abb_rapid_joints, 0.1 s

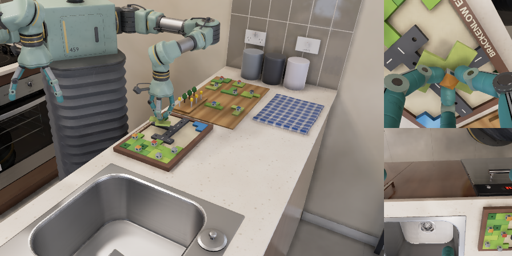R joints 100 47 -78 116 -123 132 113, 424 -223 233, 0 0 -100, 0 100 0, 142, tips 0 -82 147, 71 41 147, -71 41 147. L joints 91 40 -97 113 -122 101 -114, 452 172 77, -1 0 -100, -91 -40 1, 14, tips 0 17 146, 12 -6 145, -13 -7 145. Torso joints 416. Base. Camera 1512 -333 694, -74 45 -49, 50 87 5
T_ROB_R: MoveAbsJ [100.4,47.5,-78.1,115.6,-123.0,131.5,112.7], vmax, fine, tool0;
T_ROB_R: g_MoveTo 142.1;
T_ROB_R: Set_thumb [0.0,-81.8,146.7];
T_ROB_R: Set_index [70.7,40.8,146.7];
T_ROB_R: Set_middle [-70.7,40.8,146.7];
T_ROB_L: MoveAbsJ [91.5,40.0,-96.9,113.1,-122.5,101.2,-114.4], vmax, fine, tool0;
T_ROB_L: g_MoveTo 14.4;
T_ROB_L: Set_thumb [0.0,17.5,145.8];
T_ROB_L: Set_index [11.6,-6.5,145.3];
T_ROB_L: Set_middle [-12.9,-7.3,145.4];
Set_torso [416.4];
Set_base [0.0,0.0,0.0];

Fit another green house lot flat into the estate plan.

T_ROB_R: MoveAbsJ [100.4,47.5,-78.1,115.6,-122.9,131.5,112.7], vmax, fine, tool0;
T_ROB_L: MoveAbsJ [91.6,33.6,-98.8,108.2,-121.2,98.7,-125.8], vmax, fine, tool0;
T_ROB_L: g_MoveTo 0.0;
T_ROB_L: Set_thumb [0.0,12.6,143.8];
T_ROB_L: Set_index [10.1,-5.7,144.5];
T_ROB_L: Set_middle [-8.4,-2.4,142.5];
Set_base [0.0,0.1,0.0];
